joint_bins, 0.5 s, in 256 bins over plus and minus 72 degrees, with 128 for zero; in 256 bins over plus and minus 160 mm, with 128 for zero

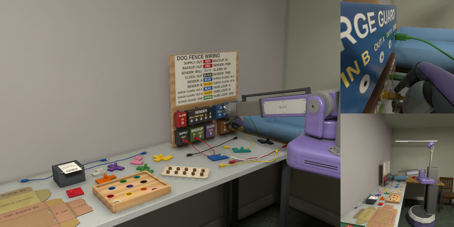R joints 24 78 187 -45 -51 121, 728 -412 68, 56 -19 -81, -36 -93 -4, 0, tips 10 40 120, 15 69 123, 7 33 70, -7 29 64, -18 30 56. Torso joints 686. Base. Camera -271 1321 626, 64 -73 -22, -75 -66 -3

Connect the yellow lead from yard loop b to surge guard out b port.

123 130 66 138 132 108 19 131 121 130 128 126 128 128 129 135 127 129 136 127 129 134 128 128 128 128
